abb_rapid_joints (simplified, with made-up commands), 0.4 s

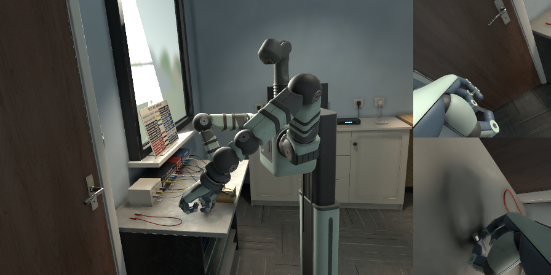R joints 104 0 20 126 41 51 -7, 380 -188 2, 3 -41 -91, 92 38 -14, 3, tips 15 27 90, 15 49 92, 5 36 55, -8 34 50. L joints 169 34 -23 107 -7 -26 -39, 477 383 306, -3 -17 -99, -99 16 0, 13, tips 14 -21 91, 14 -58 92, 6 -37 62, -8 -34 56. Torso joints 733. Base. Camera 531 1187 739, -12 -96 -25, -99 15 -8
T_ROB_R: MoveAbsJ [104.3,0.0,20.0,125.8,40.9,51.2,-6.9], v10, fine, tool0;
T_ROB_R: g_MoveTo 3.3;
T_ROB_R: Set_thumb [14.7,26.8,90.0];
T_ROB_R: Set_index [15.4,49.0,91.6];
T_ROB_R: Set_middle [5.4,36.4,54.7];
T_ROB_R: Set_ring [-8.4,33.9,49.6];
T_ROB_L: MoveAbsJ [169.3,33.9,-22.7,107.4,-7.0,-25.7,-38.7], v10, fine, tool0;
T_ROB_L: g_MoveTo 13.5;
T_ROB_L: Set_thumb [14.2,-21.3,90.6];
T_ROB_L: Set_index [14.1,-57.6,91.6];
T_ROB_L: Set_middle [5.5,-37.0,62.4];
T_ROB_L: Set_ring [-8.1,-33.9,55.8];
Set_torso [732.8];
Set_base [0.0,0.0,0.0];

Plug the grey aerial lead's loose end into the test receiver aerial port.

T_ROB_R: MoveAbsJ [103.1,-2.0,25.4,124.3,50.3,47.4,9.7], v60, fine, tool0;
T_ROB_R: g_MoveTo 0.0;
T_ROB_R: Set_thumb [15.4,32.2,87.9];
T_ROB_R: Set_index [16.3,43.9,89.1];
T_ROB_R: Set_middle [5.4,37.4,53.3];
T_ROB_R: Set_ring [-8.4,34.9,47.2];
T_ROB_L: g_MoveTo 14.1;
T_ROB_L: Set_thumb [14.2,-21.2,90.6];
T_ROB_L: Set_index [14.0,-57.5,91.6];
T_ROB_L: Set_middle [5.5,-36.4,61.7];
T_ROB_L: Set_ring [-8.9,-33.9,56.3];
Set_base [-0.1,-0.1,0.0];
